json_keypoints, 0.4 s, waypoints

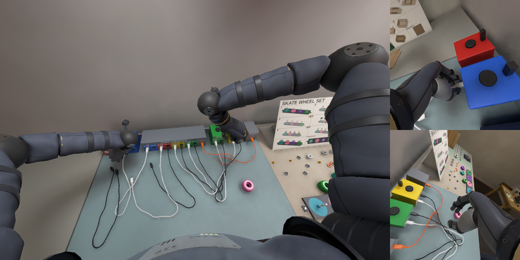R 439 -199 232, 5 -2 -100, -23 -97 0, 25, tips 15 27 125, 24 67 125, 6 67 125, -10 41 66, -22 40 59. L 531 337 43, 24 1 -97, 16 -99 4, 4, tips 13 -35 124, 25 -55 126, 5 -54 125, -10 -43 56, -22 -42 51. Base. Head -7 50. Camera 125 -9 679, 64 -8 -76, -12 -99 0
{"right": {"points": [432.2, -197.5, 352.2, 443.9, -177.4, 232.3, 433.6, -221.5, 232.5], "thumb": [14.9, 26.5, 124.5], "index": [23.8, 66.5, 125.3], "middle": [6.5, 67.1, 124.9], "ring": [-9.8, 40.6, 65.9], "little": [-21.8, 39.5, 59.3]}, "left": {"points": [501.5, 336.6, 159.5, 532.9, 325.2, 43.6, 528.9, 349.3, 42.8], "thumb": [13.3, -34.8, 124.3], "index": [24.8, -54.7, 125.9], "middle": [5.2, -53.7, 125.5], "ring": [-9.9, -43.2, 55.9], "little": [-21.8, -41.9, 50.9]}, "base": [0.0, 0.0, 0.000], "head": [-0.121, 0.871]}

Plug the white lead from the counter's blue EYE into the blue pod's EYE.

{"right": {"points": [433.3, -197.3, 352.1, 444.5, -178.1, 232.0, 434.2, -222.2, 232.5], "thumb": [14.8, 26.7, 124.5], "index": [23.8, 67.3, 125.1], "ring": [-9.9, 40.6, 65.5], "little": [-21.6, 39.5, 59.3]}, "left": {"points": [511.4, 331.0, 159.3, 543.1, 323.2, 43.4, 539.0, 342.7, 42.6], "thumb": [16.7, -53.5, 118.1], "index": [22.0, -45.0, 122.3], "middle": [5.1, -44.8, 120.8], "ring": [-10.0, -43.1, 55.7], "little": [-21.5, -41.9, 50.8]}}
